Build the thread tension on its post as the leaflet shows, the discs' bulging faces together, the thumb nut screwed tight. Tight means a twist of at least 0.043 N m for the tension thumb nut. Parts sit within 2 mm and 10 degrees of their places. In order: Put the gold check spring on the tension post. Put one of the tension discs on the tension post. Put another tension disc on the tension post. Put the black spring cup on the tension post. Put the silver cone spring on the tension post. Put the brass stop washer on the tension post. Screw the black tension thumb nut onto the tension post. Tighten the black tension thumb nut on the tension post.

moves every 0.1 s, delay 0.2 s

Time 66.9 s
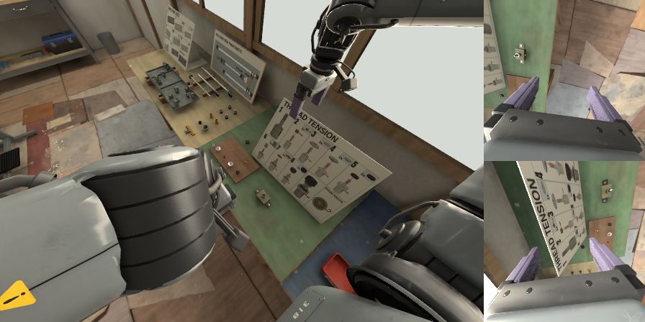C560 R555591350500600500419500441094e605508294 L486598268500600500419500441094e435505216

hold
R500498500 L500499500
R500494500e500494500 L500495500e500494500
R500489500e500488500 L500489500e500488500
R500484501e500483501 L500483500e500483501
R500480500e500480500 L500479500e500480500
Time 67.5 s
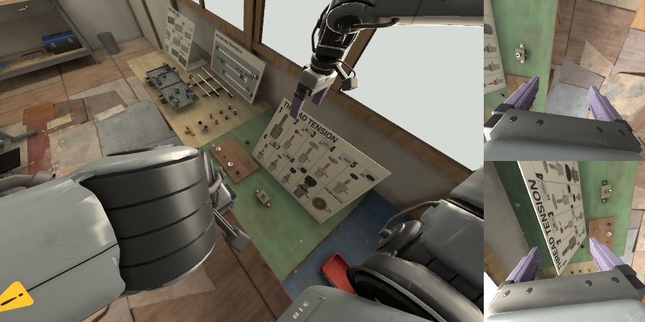C560 R555589350500600500419500441094e605508294 L486597268500600500419500441094e435504216

R500475500e499478499 L500475500e500478498
R500474500e499478498 L500475500e501478498
R500477500e499479499 L500478500e500479499
R500480500e500480500 L500480500e500480500
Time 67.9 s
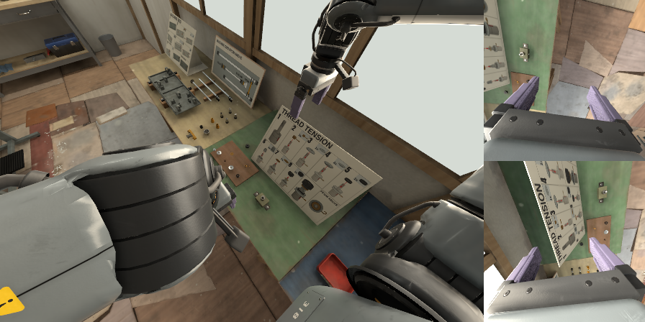C559 R552590354500600500420500440094e603510298 L484598271500600500420500440094e434506218

R500480500e500480500 L500480500e500480500
R500481500e500480500 L500481500e500480501
R500481500e500480500 L500480500e500480501
R500480500e500480500 L500479500e500480500
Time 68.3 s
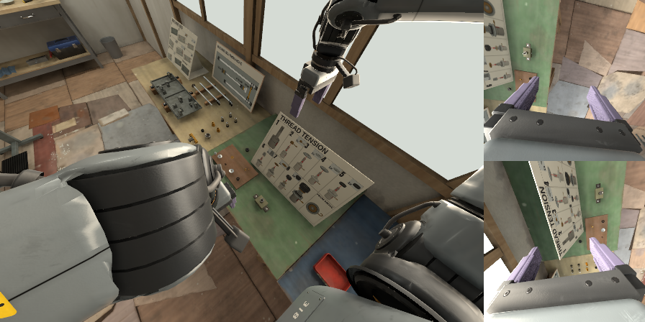C560 R553588352500600500419500441094e603508296 L484596270500600500420500441094e433504217

R500480500e500480500 L500480500e500480500
R500480500e500480500 L500481500e500480500
R500480500e500480500 L500480500e500480500
R500480500e500480500 L500480500e500480500
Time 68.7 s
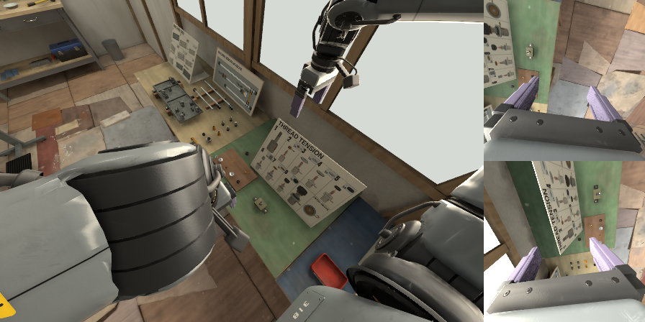C560 R550589350500600500420500441094e600507294 L482597268500600500420500440094e431504214

R500481500e500480500 L500480501e500480501
R500481500e500480500 L500481500e500480501
R500480500e500480501 L500481500e500480500
R500480500e500480500 L500480500e500480500
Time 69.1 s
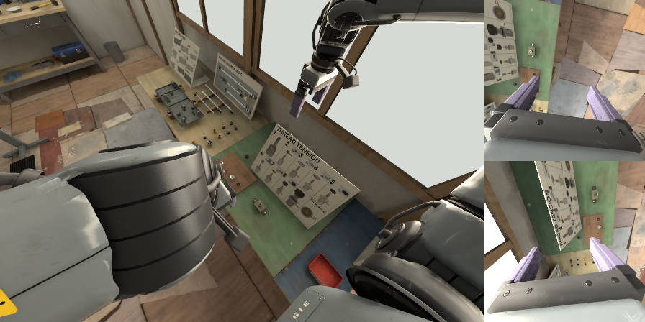C559 R553588352500600500419500441094e603506296 L484596270500600500419500441094e433503217

R500480500e500480500 L500479500e500480500
R500482500e501481501 L500482500e500481501
R500487500e502484503 L500488500e500483503
R500493500e501490502 L500494500e500490503
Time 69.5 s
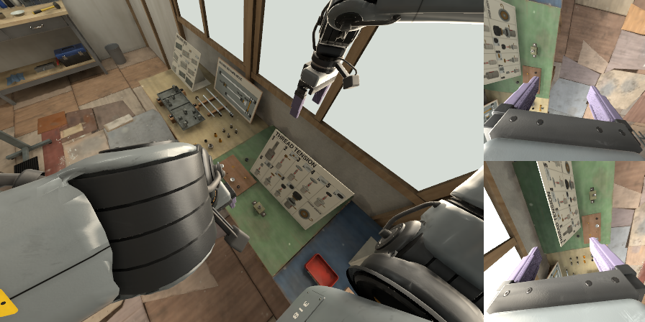C560 R548587353500600500420500440094e599505297 L480595270500600500420500440094e430502216

hold
hold
hold
hold
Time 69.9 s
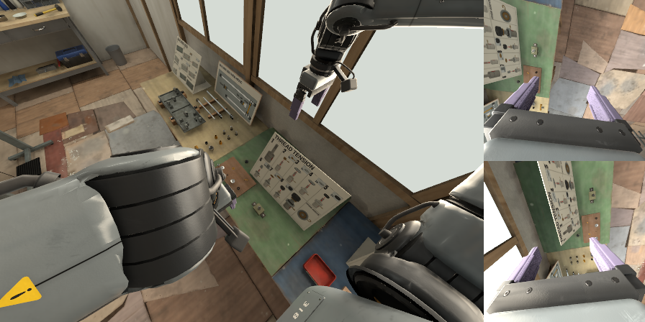C560 R550593352500600500420500440094e601510297 L482601270500600500420500440094e432507217

hold
R500500500 B502501500
B511506500
B523514500
B535521500
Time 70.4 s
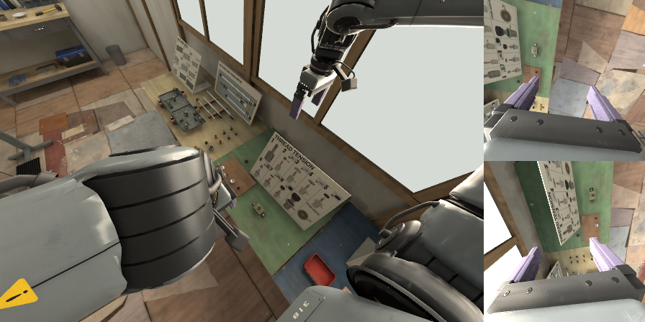C560 R550592352500600500420500440094e601510297 L482600270500600500420500440094e431506217

B543527500
B548529500
B550530500
B547529500
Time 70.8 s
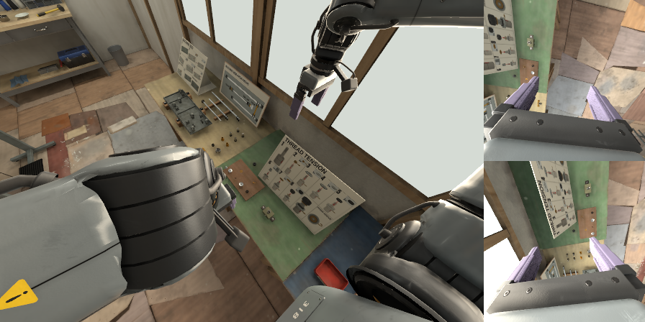C559 R548594352500600500420500440094e599511297 L480602270500600500420500440094e430508216

B541525500
B532519500
B520512500
L502500499
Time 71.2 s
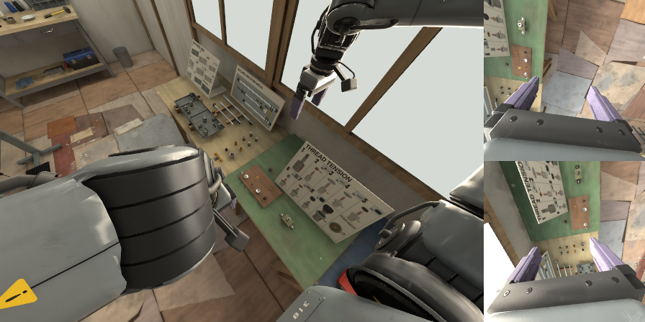C560 R543593351500600500419500441094e592511296 L474601269500600500419500441094e422507217

hold
hold
hold
hold
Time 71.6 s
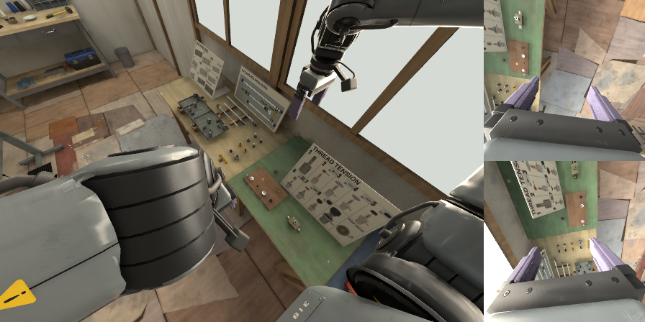C559 R555592353500600500419500441094e605510297 L486600272500600500419500441094e434506219

hold
hold
Re505508506
Re507513509
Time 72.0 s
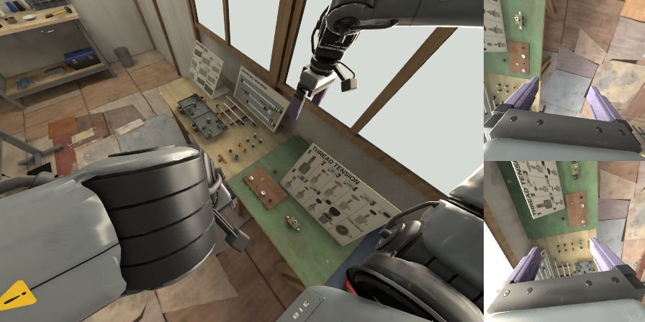C560 R549593351500600500420500440094e600511296 L481601269500600500420500440094e430507216

R501502499500500500460
R502505497500500500460
R504511494500500500460
R506520490500499500460e511506499
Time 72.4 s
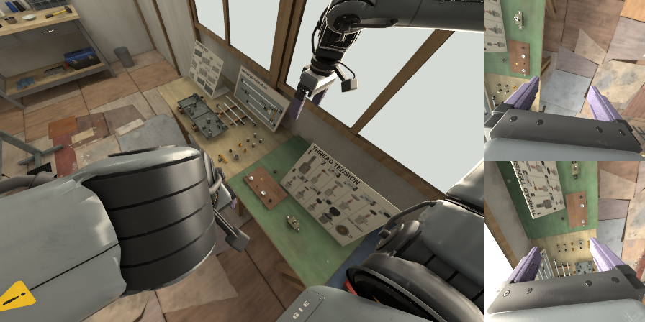C560 R549594351500600500420500440094e602514298 L481601269500600500420500440094e430507216

R509529485500497500460e518514501
R512536482500494500462e524523503
R514541479500492500500
R514543478500491500500
